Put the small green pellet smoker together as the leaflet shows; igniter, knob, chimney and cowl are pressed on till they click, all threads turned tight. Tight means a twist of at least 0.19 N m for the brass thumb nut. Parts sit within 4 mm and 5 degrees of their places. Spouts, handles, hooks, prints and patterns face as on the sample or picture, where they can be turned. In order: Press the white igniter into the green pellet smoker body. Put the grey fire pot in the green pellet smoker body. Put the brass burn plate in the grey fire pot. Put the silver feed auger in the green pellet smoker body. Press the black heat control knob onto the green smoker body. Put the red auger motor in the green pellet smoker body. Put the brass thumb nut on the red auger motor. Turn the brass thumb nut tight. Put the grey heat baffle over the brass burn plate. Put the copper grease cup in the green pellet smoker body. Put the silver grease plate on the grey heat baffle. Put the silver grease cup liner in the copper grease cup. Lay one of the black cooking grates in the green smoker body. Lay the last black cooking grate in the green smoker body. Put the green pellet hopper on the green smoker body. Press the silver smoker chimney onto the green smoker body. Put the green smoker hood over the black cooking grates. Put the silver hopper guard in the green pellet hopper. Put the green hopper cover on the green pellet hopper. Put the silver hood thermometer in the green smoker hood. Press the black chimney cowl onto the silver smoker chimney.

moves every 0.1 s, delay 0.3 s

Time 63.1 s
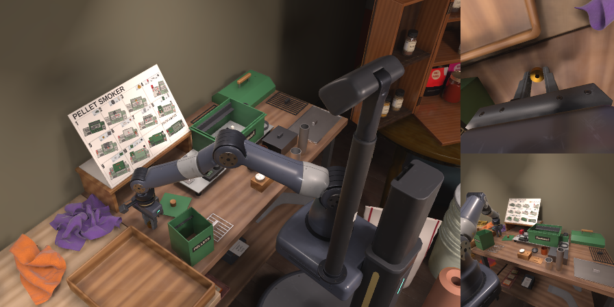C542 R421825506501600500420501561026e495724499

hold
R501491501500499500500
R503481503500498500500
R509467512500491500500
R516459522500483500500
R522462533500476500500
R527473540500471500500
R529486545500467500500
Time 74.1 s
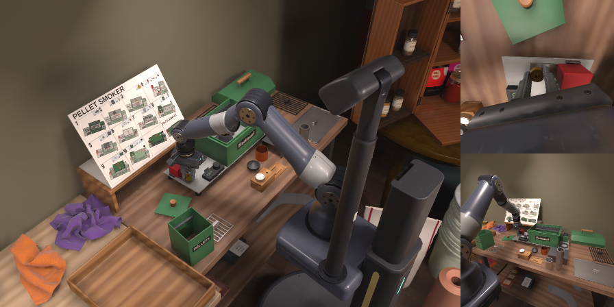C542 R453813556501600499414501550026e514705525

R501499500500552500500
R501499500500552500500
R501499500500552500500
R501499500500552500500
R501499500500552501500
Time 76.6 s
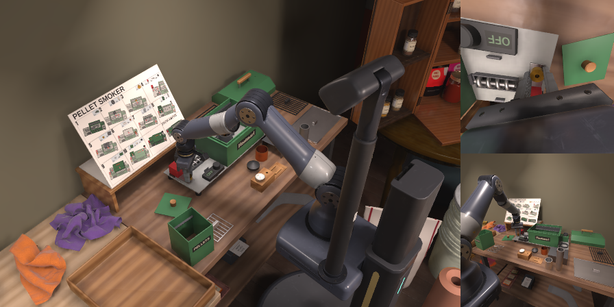C542 R453814556501600499479499402026e514705525

hold
hold
R501499500500488500500
R501499500500467500500
R502499499500453500500
R502499499500449501500
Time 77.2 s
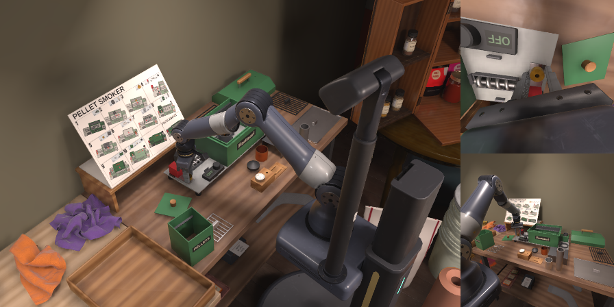C542 R453814556501600499481499402034e514705525

R501499500500448501500
R501499501500447500500
R501499500500448500500
R501499500500448500500
R501499500500448500500
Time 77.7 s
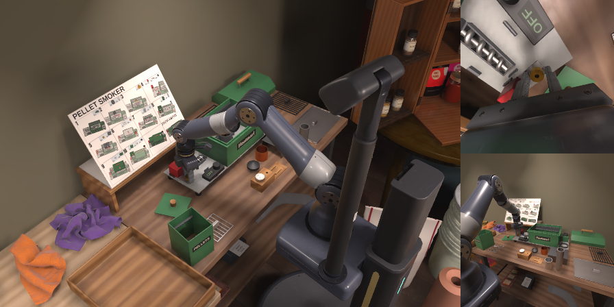C542 R453814556500600499564499423034e514705525

R501499500500447500500
R501499499500447500500
R501499500500448500500
R502499500500448500500
R502499500500448500500
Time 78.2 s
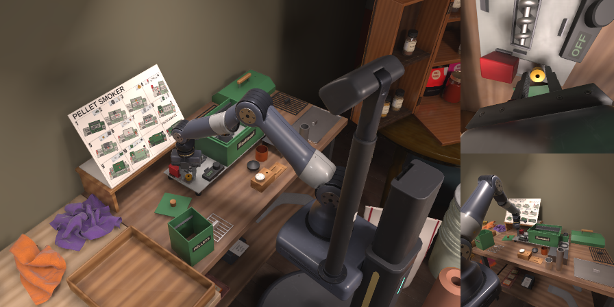C542 R453814556501600499600499501034e514705525

R501499500500447500500
R501499500500448500500
R501499500500449500500
R501499500500448500500
R501499500500447500500
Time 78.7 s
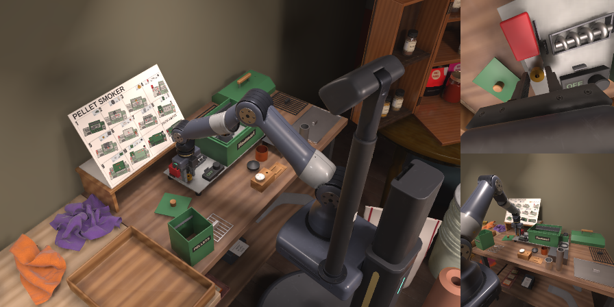C542 R453814556501600499546500589034e514705525

R501499499500447500500
R501499499500448500500
R501499500500448500500
R502499500500448500500
R502499500500447500500
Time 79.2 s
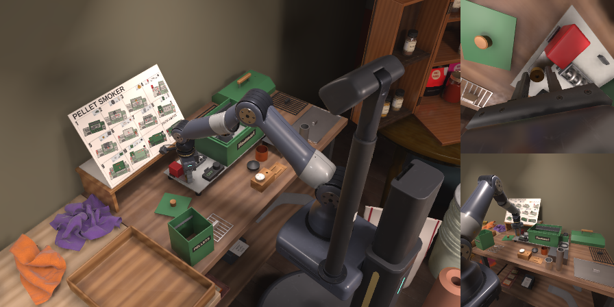C542 R453814556501600500452501587034e514705524

R501499500500448501500
R501499500500448501500
R501499500500460500500
R501499500500481500500
hold
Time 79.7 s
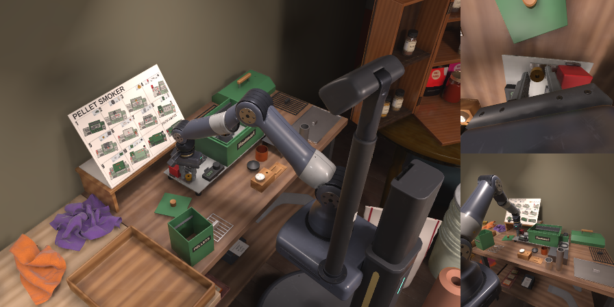C542 R453814556500600499400500508034e514705525

R501499500500500500500
R501499500500500500485
hold
hold
hold
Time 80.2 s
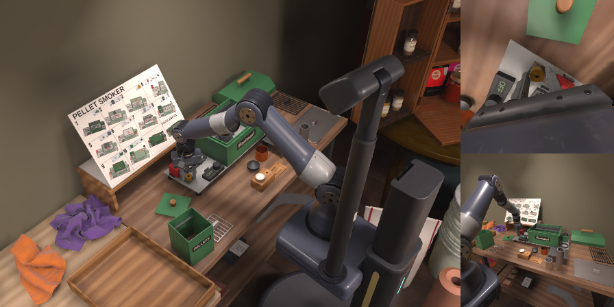C542 R453814556501600499402500481034e514705525

R501499500500512500500
R501499500500533500492
R501499500500547500500
R501499500500551500500
R501499500500552500500
